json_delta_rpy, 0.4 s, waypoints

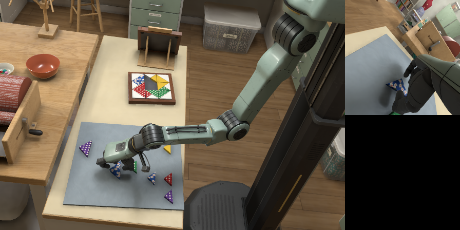R 623 177 31, 1 -21 -98, 100 2 0, 28, tips 22 23 129, 22 89 131, 8 52 90, -13 48 79. Base. Camera 514 1056 1169, -6 -73 -68, -99 -4 13

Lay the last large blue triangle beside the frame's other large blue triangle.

{"arm": {"position": {"x": 6.2, "y": -1.4, "z": -18.4}, "rotation": {"roll": 0.2, "pitch": 0.0, "yaw": -0.1}, "thumb": {"thumb_x": -0.1, "thumb_y": -0.6, "thumb_z": 0.0}, "index": {"index_x": 0.0, "index_y": 0.1, "index_z": 0.0}, "middle": {"middle_x": 0.0, "middle_y": 0.0, "middle_z": -0.3}, "ring": {"ring_x": 0.0, "ring_y": 0.3, "ring_z": -0.3}}, "base": {"forward": 0.1, "left": 0.0, "turn_left": 0.0}}
